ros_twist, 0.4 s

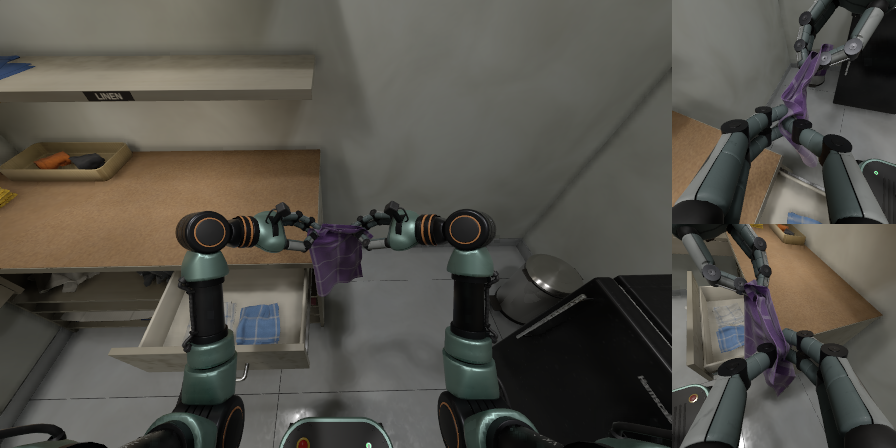R 514 -54 1017, 42 76 -50, 91 -34 24, 0, tips 0 -6 146, 12 4 147, -12 4 148. L 510 53 1018, 45 -72 -53, -89 -37 -26, 0, tips 0 6 146, 12 -4 147, -12 -3 146. Base. Head 0 48. Camera 132 0 1465, 67 0 -74, 0 -100 0

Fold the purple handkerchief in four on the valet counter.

right_twist: {linear: {x: -0.007, y: -0.001, z: -0.001}, angular: {x: 0.00, y: 0.00, z: 0.00}}
right_gripper: {position: 0.000}
right_thumb: {thumb_x: 0.000, thumb_y: 0.000, thumb_z: 0.000}
right_index: {index_x: 0.000, index_y: 0.000, index_z: 0.000}
right_middle: {middle_x: 0.000, middle_y: 0.000, middle_z: 0.000}
left_twist: {linear: {x: -0.005, y: 0.000, z: 0.000}, angular: {x: 0.00, y: 0.00, z: 0.00}}
left_gripper: {position: 0.000}
left_thumb: {thumb_x: 0.000, thumb_y: 0.000, thumb_z: 0.000}
left_index: {index_x: 0.000, index_y: 0.000, index_z: 0.000}
left_middle: {middle_x: 0.000, middle_y: 0.000, middle_z: 0.000}
cmd_vel: {linear: {x: 0.000, y: 0.000}, angular: {z: 0.000}}
head: {pan: 0.00, tilt: 0.00}
